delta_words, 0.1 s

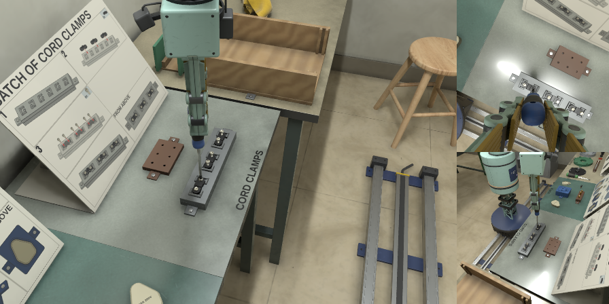R -54 516 597, 0 100 0, -3 0 100, 32. Camera 726, 0 71 70, 100 0 0

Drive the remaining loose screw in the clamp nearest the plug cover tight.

R left 1 down 5 near 1 cw 21 close 32
